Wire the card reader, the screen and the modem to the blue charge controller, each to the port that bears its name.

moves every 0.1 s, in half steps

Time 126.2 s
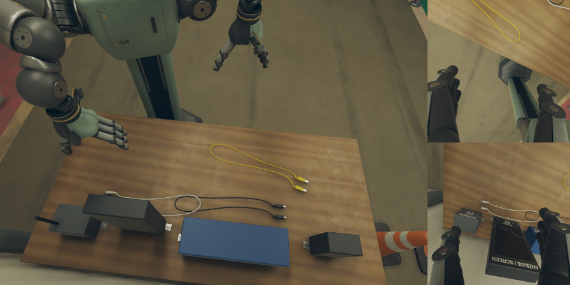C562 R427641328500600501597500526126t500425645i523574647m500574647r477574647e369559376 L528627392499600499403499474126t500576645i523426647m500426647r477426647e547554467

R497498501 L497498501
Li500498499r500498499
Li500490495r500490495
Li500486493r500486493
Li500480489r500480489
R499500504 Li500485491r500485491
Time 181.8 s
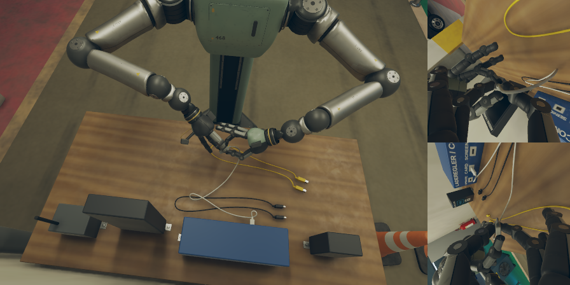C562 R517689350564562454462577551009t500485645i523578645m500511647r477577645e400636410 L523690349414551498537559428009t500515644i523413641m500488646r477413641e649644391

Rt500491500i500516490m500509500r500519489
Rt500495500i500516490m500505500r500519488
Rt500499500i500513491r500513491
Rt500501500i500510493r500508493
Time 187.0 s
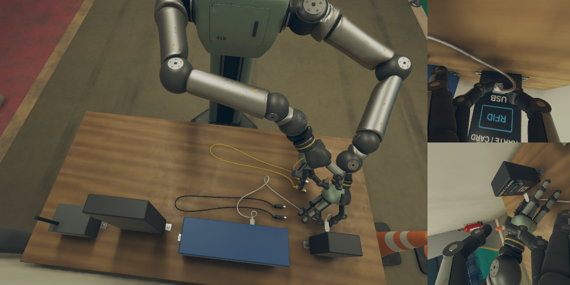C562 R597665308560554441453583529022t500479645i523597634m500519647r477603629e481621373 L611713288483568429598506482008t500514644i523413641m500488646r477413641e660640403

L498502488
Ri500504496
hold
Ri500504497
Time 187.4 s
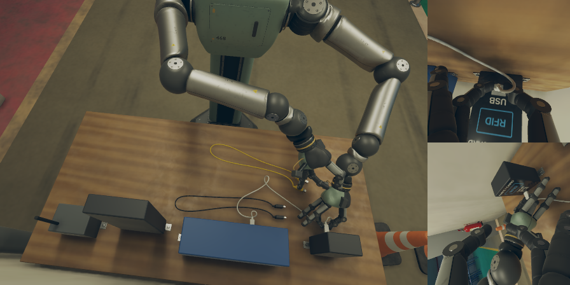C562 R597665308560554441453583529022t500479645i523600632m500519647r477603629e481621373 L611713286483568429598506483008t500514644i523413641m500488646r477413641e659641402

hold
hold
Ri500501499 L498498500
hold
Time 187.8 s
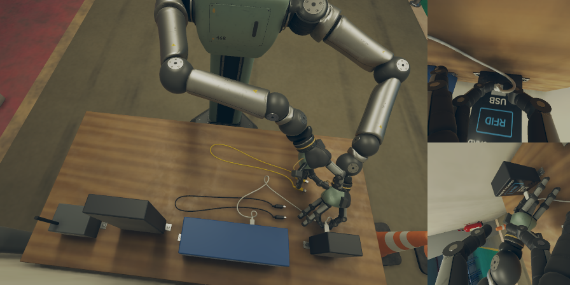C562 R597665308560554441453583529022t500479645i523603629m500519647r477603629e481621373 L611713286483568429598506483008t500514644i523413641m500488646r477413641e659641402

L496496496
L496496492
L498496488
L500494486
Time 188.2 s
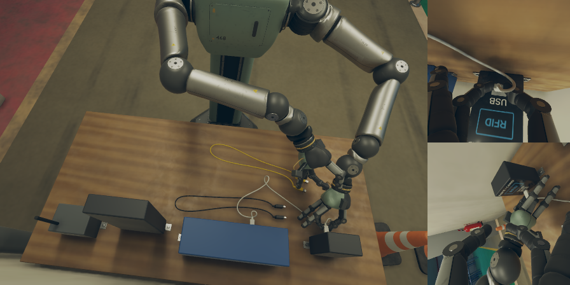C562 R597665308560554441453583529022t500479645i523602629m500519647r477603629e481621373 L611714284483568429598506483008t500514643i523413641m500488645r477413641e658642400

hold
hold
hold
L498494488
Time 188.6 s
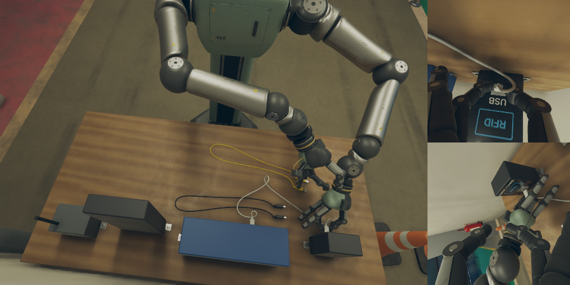C562 R597665309560554441453583529022t500479645i523602629m500519647r477603629e481621374 L611713284483568429598506482008t500514643i523413641m500488645r477413641e657642400

L498492482
L498490478
L498490476
L498490478
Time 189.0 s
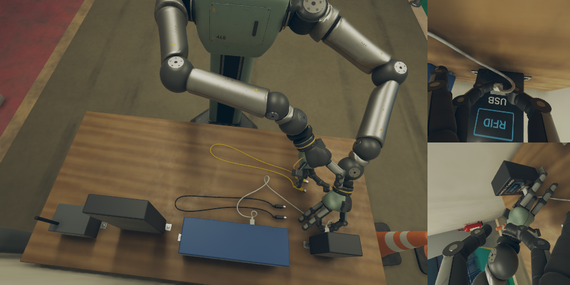C562 R597664309560554441453584529022t500479645i523602629m500519647r477603629e481621374 L611713282483569429598506482008t500513643i523413641m500487645r477413641e656642398

hold
hold
L498492490
L498494496
L498494500
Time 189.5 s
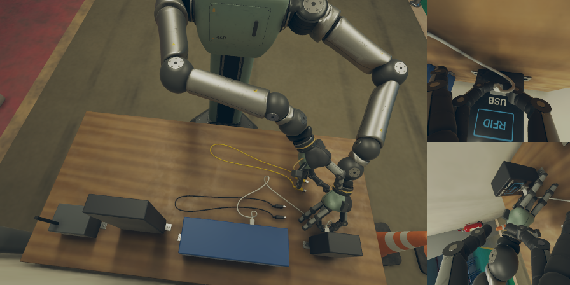C562 R597665308560554441453583529022t500479645i523602629m500519647r477603629e481622374 L611713283483568429598506482008t500513643i523413641m500487645r477413641e657642399

L496494504
L496496504
hold
hold
R468502513510506494500t500496500m500503500 Lt500482492m500529485
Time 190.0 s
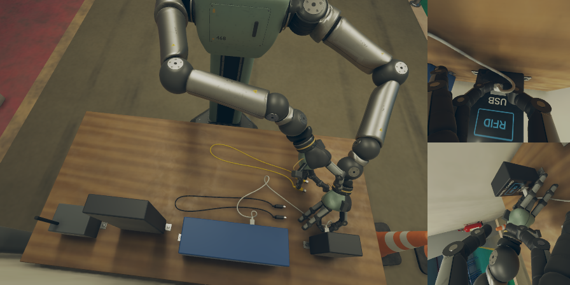C562 R597665308560554441453583529022t500479645i523602629m500519647r477603629e481621373 L611713283483568429598506483008t500514643i523413641m500488646r477413641e657642399

R438506523522512488500t500495500m500505500 Lt500499500m500501500
R409508532532518479500 Lt500501500m500500501
R393510536537522475500 L498494506m500500499
R387512538539522475500m500501500 L502482522t500500499m500500499
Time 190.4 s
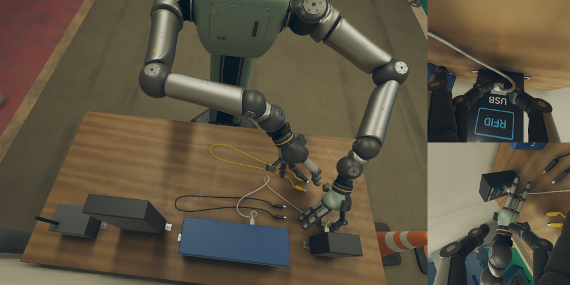C562 R579667314560558445470580552031t500475645i523602629m500524647r477603629e462628373 L611713283483568429598506483013t500517644i523413641m500486647r477413641e657642400

R391510540539522475500 L505466542500502500500t500500499m500500499
R389510542541522475500e397530528 L499454556502514496500t500502499m500497500
R387512542541522475500 L487450558504528492500t500504500i500494496m500495500r500494496
R387512538541522475500 L473460543506540492500t500504501i500492494m500495500r500492494
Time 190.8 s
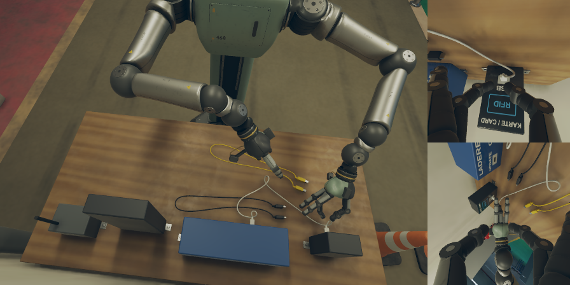C562 R555670323563562453495563577032t500474645i523602629m500524647r477603629e439635380 L610704294478569432596503472016t500518643i523412640m500484646r477412640e663636407

R387514536541522475500 L463476525508546490500t500503501i500489492r500489492
R387514536541522475500 L460482513508548490500t500503501i500492494r500492494
R385514538541522475500 L458484511510548490500t500502501i500492494m500499501r500492494e479484460
R387512540541522475500 L460488509510548490500i500494494m500499501r500494494
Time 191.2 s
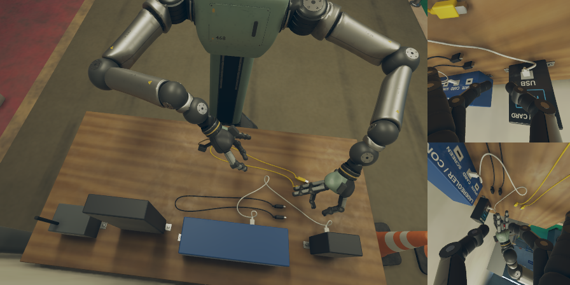C562 R530673331567563462519536592032t500474645i523602629m500524647r477603629e417641393 L601701298461576447580499441023t500521644i523402633m500480646r477402633e662633403

R387512540541524475500 L460490505508548488500
R389512538539524475500e422502588 L460498501508548488500i500496496r500496496
R387512538539522475500 L462502495508548490500i500496496r500496496
R387512538541522475500 L462506491510548490500i500496496r500496496
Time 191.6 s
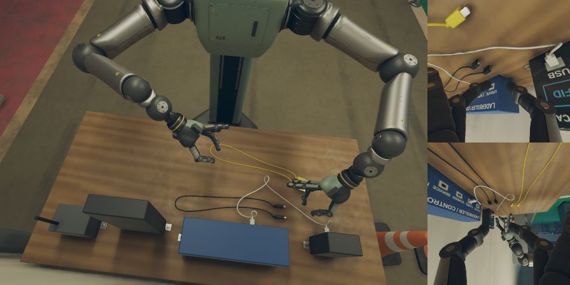C562 R506676340572561468539501592032t500474645i523602629m500524647r477603629e400642413 L593700298452582468553498415024t500522645i523401633m500480647r477401633e653631391

R387514540541522475500 L462508487510548488500
R389514540539522475500 L462510485508548488500
R389514538537522475500 L464514487508546490500
R397512536536520477500 L466514489508542490500i500496496r500496496
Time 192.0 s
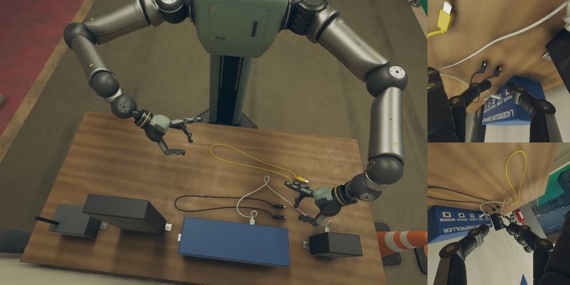C562 R481679348579556473551466579032t500474645i523602629m500524647r477603629e389639435 L584703295451587492519502402024t500522645i523402633m500480647r477402633e633626374

R407512534534518479500 L470514489508540490500e347476431
R421510528528516481500 L476512489506534492500e343488445
R433508525524514485500 L482504488504528494500e363502465
R456504519516510492500 L488500494502520496500i500494494r500494494e410510484
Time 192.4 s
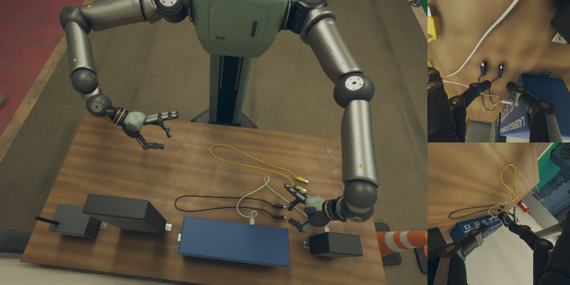C562 R463681354583550475554442562032t500474645i523602629m500524647r477603629e385633448 L578705292457590509493506400024t500522645i523402633m500480647r477402633e603623363

R484500510508504496500 Le460510495
L504502506
R506498500 L504502506500500500500i500496496r500496496
hold
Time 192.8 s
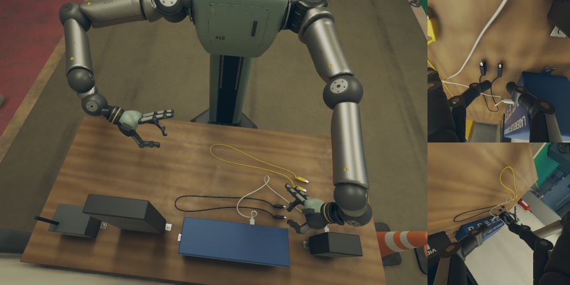C562 R461681355583550475553439558032t500474645i523602629m500524647r477603629e385633449 L578705292458590510489506401024t500522645i523401632m500480647r477401632e598624362

hold
hold
L502500506
R506498502 L504500508i500496496r500496496
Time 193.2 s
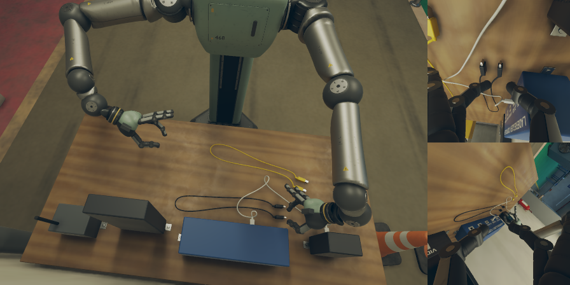C562 R460681355583550475554439558032t500474645i523602629m500524647r477603629e385633449 L578705292458590510489506401024t500522645i523402633m500480647r477402633e598624362

L504500508
hold
hold
L496508506t500499500m500502500
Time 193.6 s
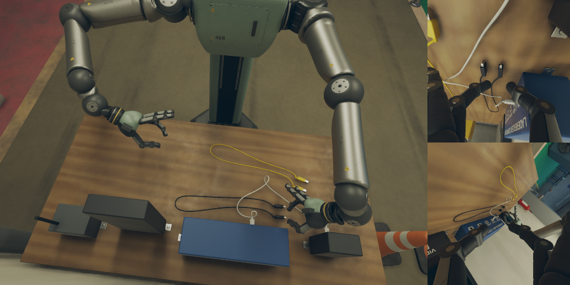C562 R461681355583550475554439558032t500474645i523602629m500524647r477603629e385633449 L578705292458590510489506401024t500522645i523402633m500480647r477402633e599624362

L492520506t500498500i500496496m500504499r500496496
L488528506500498498500t500492498i500498498m500513496r500498498
L486532504t500499500i500496496m500502499r500496496
L486534504i500498498m500498501r500498498
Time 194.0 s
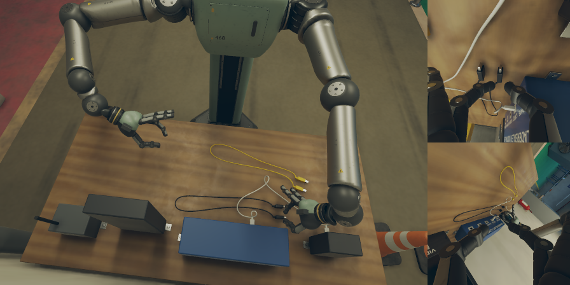C562 R461681355583550475554439558032t500474645i523602629m500524647r477603629e385633449 L575711292459591510489507401012t500518644i523403634m500488645r477403634e597628362

L490536506t500502501
L496528506
L500520504
L502510504
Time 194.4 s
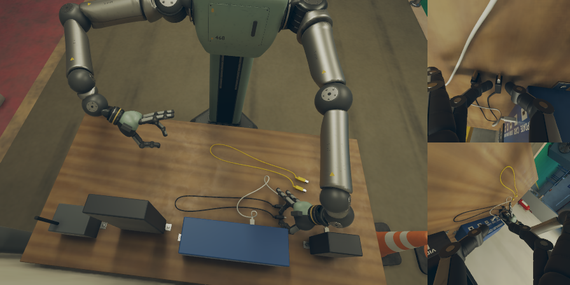C562 R461681355583550475554439558032t500474645i523602629m500524647r477603629e385633449 L574718292459591510489507401020t500520645i523404635m500482647r477404635e595632362

hold
L502500506
hold
Lt500498500i500493494m500502500r500493494
Lt500495500m500505500
